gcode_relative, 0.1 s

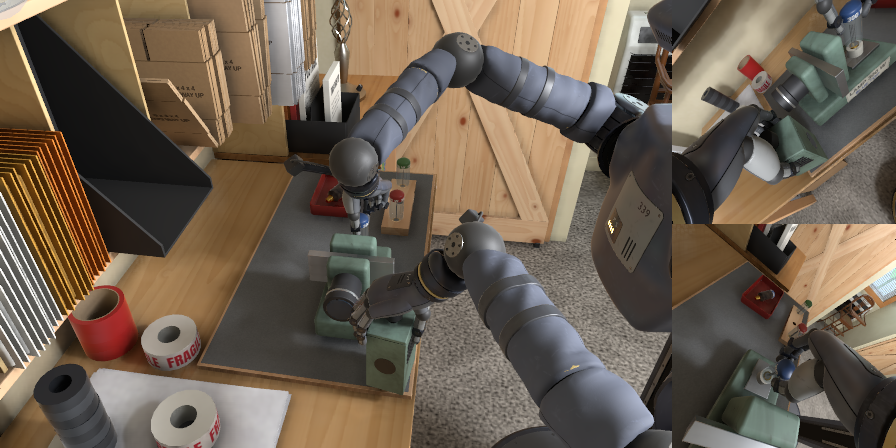R 549 -104 148, 0 0 -100, -17 -98 0, 24, tips 16 27 124, 24 65 125, 6 67 125, -10 43 56, -22 42 51. L 492 137 126, 0 0 -100, -95 31 0, 53, tips 15 -14 124, 20 -82 125, 4 -82 125, -13 -82 121, -28 -81 110. Base. Camera 520 703 751, 7 -80 -60, -100 -6 -4

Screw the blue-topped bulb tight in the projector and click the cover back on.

T1 G91 G1 X0.0 Y0.0 Z0.0 A-0.2 B0.4 C-0.7 S9.0
T2 G91 G1 X0.0 Y0.0 Z0.0 A0.0 B0.0 C0.0 S38.2
